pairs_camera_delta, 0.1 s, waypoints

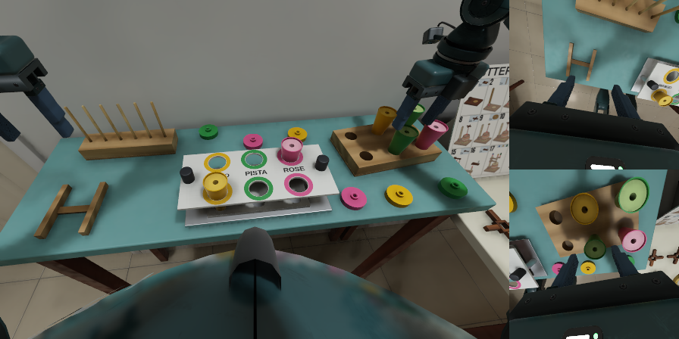R 333 -102 469, 0 64 77, 97 -17 15, 62. L -328 -60 338, 0 64 77, 99 -9 8, 68. Base. Head 0 50. Camera 417, 0 -64 -77

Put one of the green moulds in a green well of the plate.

R: position x=+1 y=+1 z=+2 rotation rx=+0.1 ry=+0.3 rz=-0.1 | L: position x=+0 y=+0 z=+0 rotation rx=-0.2 ry=-0.2 rz=-0.3 | base forward=+0 left=+1 turn_left=+0.0 | head pan=+0.2 tilt=-0.1
